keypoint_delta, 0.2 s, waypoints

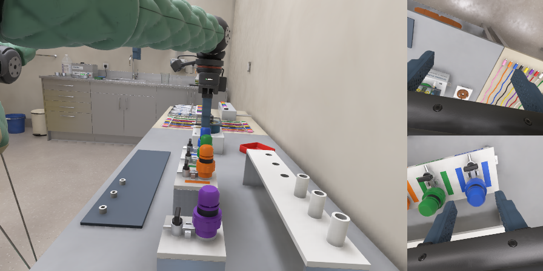R 14 131 639, 0 100 0, -1 0 100, 55. L -302 -29 1169, 0 100 0, -13 0 99, 110. Base. Camera 335, 2 26 96, 100 -7 0

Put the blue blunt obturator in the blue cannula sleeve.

R469459501 L499500500 B500500500
